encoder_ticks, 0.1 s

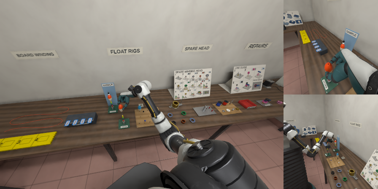R joints 25 21 107 58 -90 16, 511 -181 211, -16 55 -82, 96 29 0, 16, tips 15 24 124, 15 65 125, 7 45 62, -10 43 56, -22 42 51. Torso joints 378. Base. Head -34 40. Camera 72 -52 708, 62 -42 -66, -56 -83 1
2329,2287,3268,2709,1019,2224,16,15,24,124,15,65,125,7,45,62,-10,43,56,-22,42,51,378,0,0,2048,1661,2506

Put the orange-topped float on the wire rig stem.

2296,2273,3236,2692,1059,2176,1,16,31,122,16,58,123,7,45,62,-11,43,56,-21,41,51,378,0,0,2048,1662,2506
